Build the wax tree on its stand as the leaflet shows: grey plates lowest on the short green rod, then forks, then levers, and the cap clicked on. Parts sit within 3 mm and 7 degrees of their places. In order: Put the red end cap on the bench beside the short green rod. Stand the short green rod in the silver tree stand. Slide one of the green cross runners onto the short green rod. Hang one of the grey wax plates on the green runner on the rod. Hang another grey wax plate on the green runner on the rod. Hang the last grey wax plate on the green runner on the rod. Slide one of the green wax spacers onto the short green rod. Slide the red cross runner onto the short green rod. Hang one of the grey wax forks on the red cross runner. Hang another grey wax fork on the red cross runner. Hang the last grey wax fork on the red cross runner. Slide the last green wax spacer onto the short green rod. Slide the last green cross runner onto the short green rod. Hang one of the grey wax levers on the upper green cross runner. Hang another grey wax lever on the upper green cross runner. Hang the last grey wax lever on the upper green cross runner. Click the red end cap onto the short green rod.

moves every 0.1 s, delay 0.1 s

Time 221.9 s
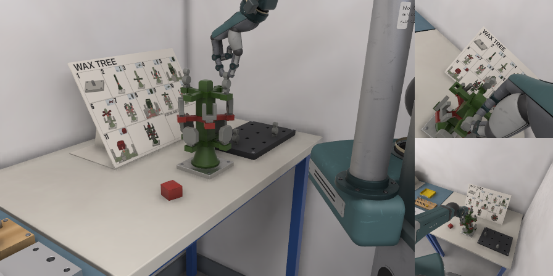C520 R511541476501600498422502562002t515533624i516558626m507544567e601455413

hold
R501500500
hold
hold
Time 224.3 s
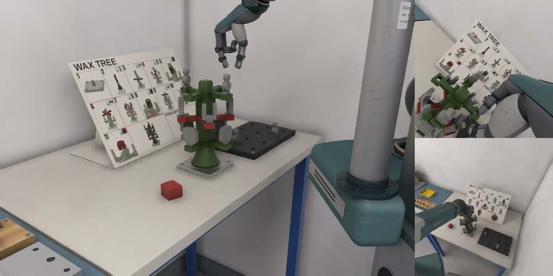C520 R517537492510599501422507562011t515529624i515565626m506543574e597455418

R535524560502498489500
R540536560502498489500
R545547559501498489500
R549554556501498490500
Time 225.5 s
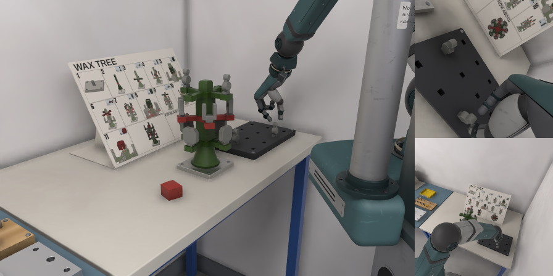C520 R552587535538592504423529557011t515529624i515565626m506543574e583470458

R500509499
R500505499
R500502500
hold
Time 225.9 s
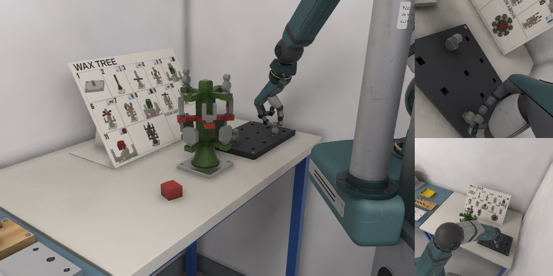C520 R552590535538592504423529557011t515529624i515565626m506543574e582472460

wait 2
Rt500505500i501494500
R500500500
Ri500494500
Rt499504500i500494500
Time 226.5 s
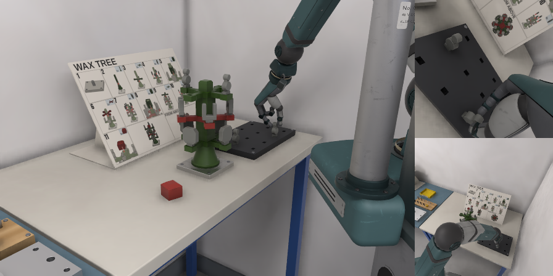C520 R552590535538592504423529557005t516532624i516560626m506543574e582472460

Rt500501499i500497499
Rt500505498i501494497m500500498
R500499500i501495498m500500497
R500496500t501507499i501495499m500500497
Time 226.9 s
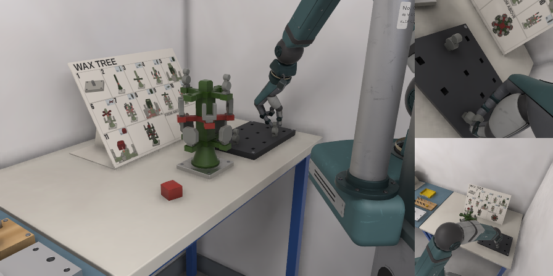C520 R552590535538592504423529557004t515532624i516558625m506543574e582472460

R500489500m500500497
R500481499i501494498m500500497
R495471497500498499500t500505499m500500497
R485460493499493498500
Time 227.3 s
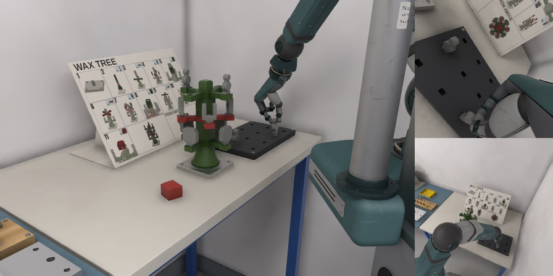C520 R552585535538592504423529557002t516534624i516559626m506544570e583469456

R470449484499485496500m500500497
R454441474499477494500
R444437465499471493500
R440435460500468493500
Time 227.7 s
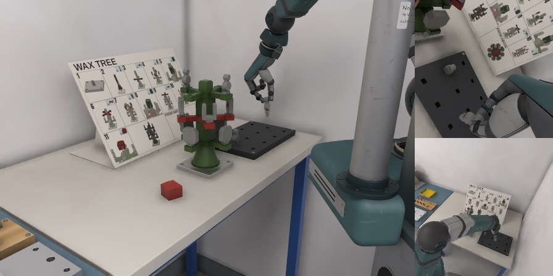C520 R538563527541590514413534536002t515534625i516558625m507544567e582463444

R440437455500467493500
R442440450500467492500
R445450446500466492500
R448465443500466493500
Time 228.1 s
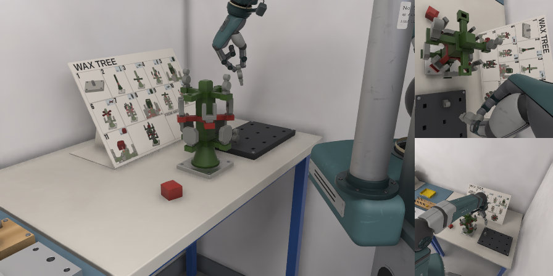C520 R515537509539585534410544494002t515534625i516558625m507544566e580461434

R452480441500467493500
R455492439501467493500
R460499438501467494500
R466501439501469494500
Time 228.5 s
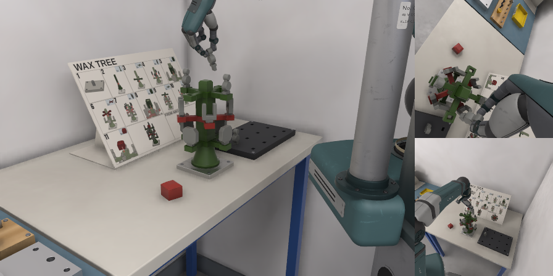C520 R496530486527582551428552455002t515534625i516558625m507544566e575461428

R474505448501474495500
R482511462501482497500
R489517477500489498500
R495518490
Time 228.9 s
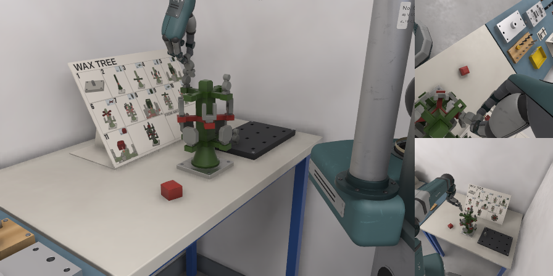C520 R486532469513579559449557435002t515534625i516558625m507544566e572461425

R498515496500499500500
R500509499
R500504499
hold
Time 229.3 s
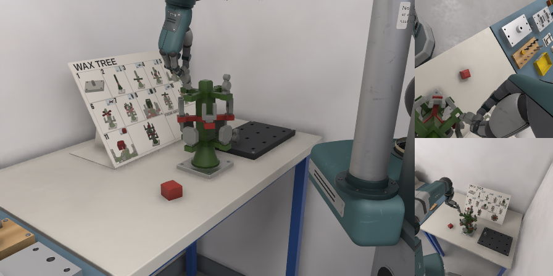C520 R486537467512579560451557434002t515534625i516558625m507544566e571461425

hold
hold
R502501502500503501500
R504502505500505501500
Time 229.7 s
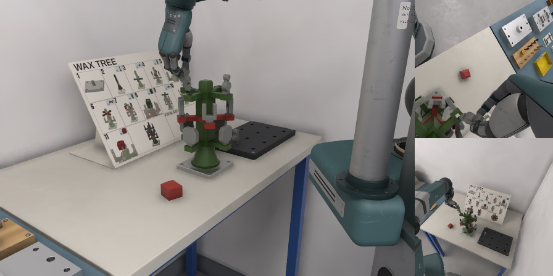C520 R485538467512579560451557434002t515534625i516558625m507544566e571461425

R503503504t501506498
R502504502
R500506500
R500507500
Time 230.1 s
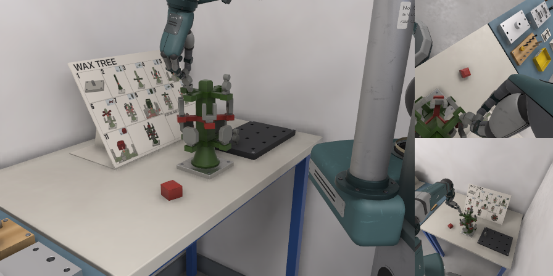C520 R487539468514580559448556436002t515534624i516559625m507544566e572461425

R499507498
R498505497
R501504500
R504503504500501500500
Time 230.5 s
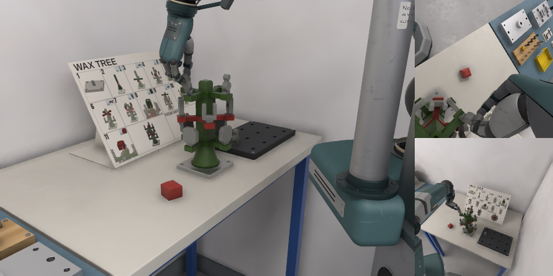C520 R486542468514580559448556436002t515534624i516559625m507544566e571462425

R505502507500502500500
R505502507500502500500
R505502508500502500500
R506501508500502500500
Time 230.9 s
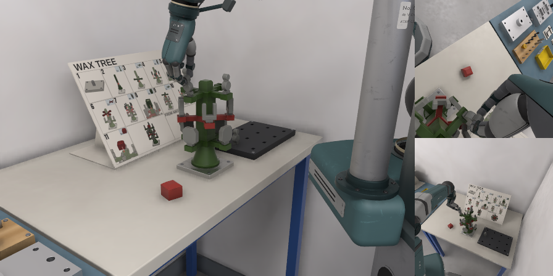C520 R488543470515580558446556437003t516533624i516558625m507544566e571462426

hold
Rt501507498i501496499
R501501502
hold
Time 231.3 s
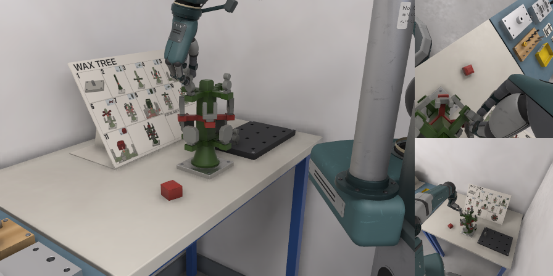C520 R489543471516580558445556438004t516532625i516559625m507544566e572462426

Rt500505498i500496499
Rt500502500i500498500
Rt500499500i500501500
Rt500497500i500503500
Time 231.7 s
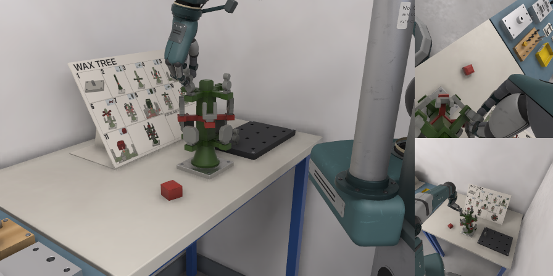C520 R489543471516580558445556438005t516531625i516559626m507544566e572462426

Rt500495499i500504499
Rt500494499i500507499m500500502
Rt499496500i499507500
Rt499499500i499504500m500500502
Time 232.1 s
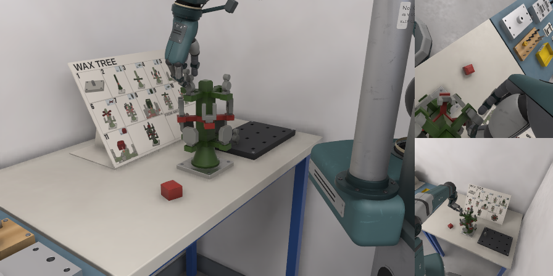C520 R489543472516580558445556438015t516525624i516567625m507544568e572462426

R500499500m500500502
R500497500m500500502
R500493500m500500502
R501486500m500500502
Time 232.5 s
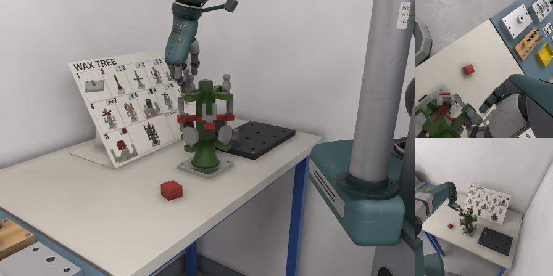C520 R489543472516580558445556438015t515526624i515568625m507543570e572462426

R501480501500501501500m500500502
R503479506500505501500m500500502
R505482513499511502500t500503500i500497500m500500503
R511489527498522504500
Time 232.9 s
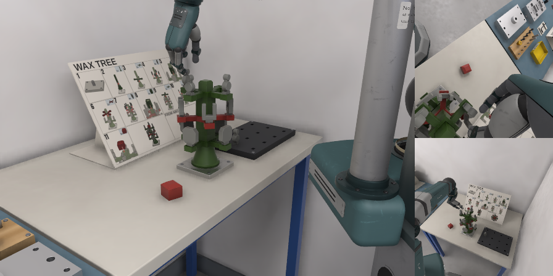C520 R490534474519580556440555442014t515526624i515568625m507543572e574461426

R517497540497533507500
R523504549496541509500t500502500i500498500
R528512552495546510500t500499500i500501500
R533525553495547511500t500503499i500497499m500500499
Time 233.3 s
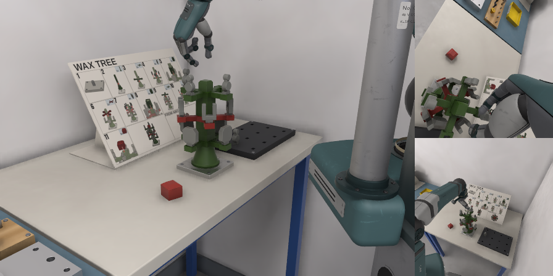C520 R499535491536586536412544481010t515529624i515565625m507543574e576461431

R536539554496547512500t500499500i500501500m499500501
R539550551496546512500t500504499i500497499m500500499
R540555547496543512500i500497500m500500497
R535558537498535510500
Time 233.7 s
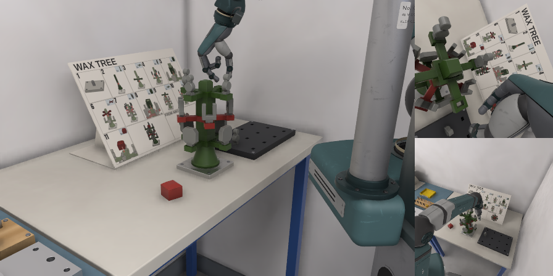C520 R513554511534594505413530539007t515531623i515563624m507543573e577463439

R527558526499525508500m500500497
R516557514500513504500t500496501i500503501m500500502
R508554506500505502500
R503545502
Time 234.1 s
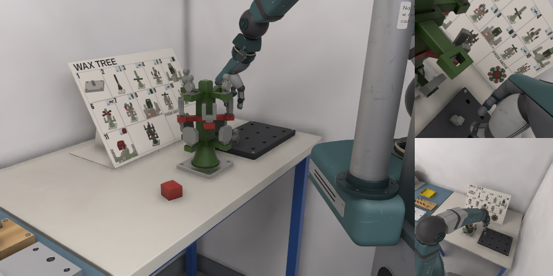C520 R520578517528596496423525558009t515530624i516564625m507543572e574468449

R501535500m500500502
R501524499
R501516500
R500509500
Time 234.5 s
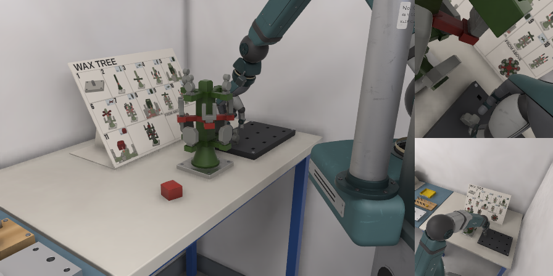C520 R520588517528596496423525558011t515528624i516565626m507543574e571471453

R500506500
hold
hold
hold
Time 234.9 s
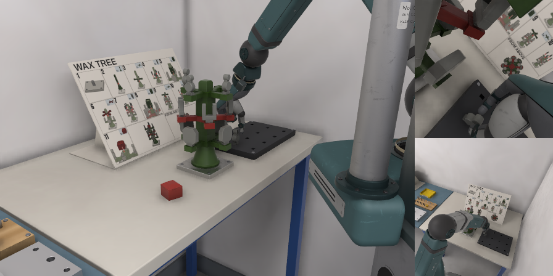C520 R520590518528596496422524558011t515528624i516565626m507543574e570473454

Rt500504500i500495500
hold
Rt500504500i500494500
Rt500504500i501494500
Ri501494500
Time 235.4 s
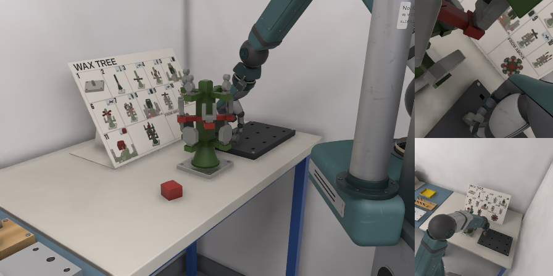C520 R520590518528596496422524558004t515532624i516560626m507543574e570473454

Rt500501500i500497499
R500500500500500500500t500505498i500494497m500500498
Rm500500497
R500498500t500507498i501494498m500500497
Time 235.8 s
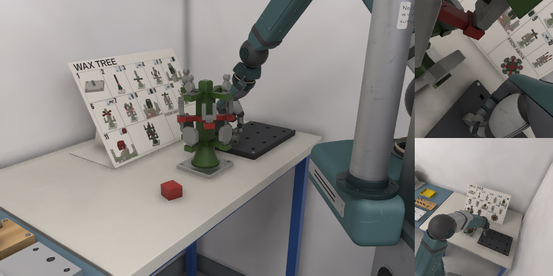C520 R520590518528596496422524558003t515532624i516558625m507543572e570473454

R500495500i501494499m500500497
R500489500m500500497
R501481500t501506499m500500497
R500469499498504501500
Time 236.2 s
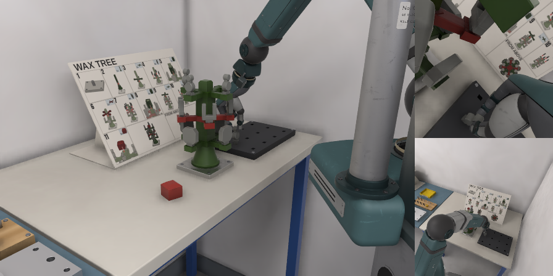C520 R520586518527596497422524558002t515533624i516558626m507543569e572471452

R498457498494511501500i501493498m500501498
R496447496488522502500
R495440493484533503500
R494435491481541502500
